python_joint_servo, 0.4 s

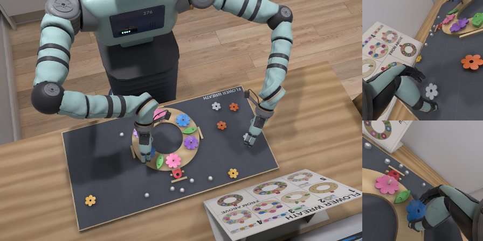R joints 98 40 -102 110 81 -96 153, 497 -83 68, 1 0 -100, 92 -38 1, 46, tips 13 8 104, 20 66 106, 6 66 105. L joints 47 74 -50 97 94 -49 9, 536 309 49, 0 0 -100, -82 58 0, 59, tips 12 -3 105, 20 -75 105, 5 -75 105. Torso joints 228. Base. Camera 848 -121 1128, -38 17 -91, 30 95 5
right.servo_j([1.719, 0.705, -1.772, 1.922, 1.411, -1.677, 2.670])
right.gripper.move(0.046)
right.move_thumb(0.013, 0.008, 0.104)
right.move_index(0.020, 0.066, 0.106)
right.move_middle(0.006, 0.066, 0.105)
left.servo_j([0.825, 1.285, -0.870, 1.696, 1.634, -0.852, 0.150])
left.gripper.move(0.059)
left.move_thumb(0.012, -0.003, 0.105)
left.move_index(0.020, -0.075, 0.105)
left.move_middle(0.005, -0.075, 0.105)
torso.move(0.228)
base.move(0.000, 0.000, 0.000)

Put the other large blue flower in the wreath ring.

right.servo_j([1.717, 0.708, -1.772, 1.923, 1.409, -1.675, 2.667])
right.gripper.move(0.031)
right.move_thumb(0.014, 0.025, 0.103)
right.move_index(0.019, 0.056, 0.104)
right.move_middle(0.005, 0.058, 0.103)
left.servo_j([0.829, 1.284, -0.871, 1.699, 1.631, -0.855, 0.159])
left.move_index(0.020, -0.074, 0.105)
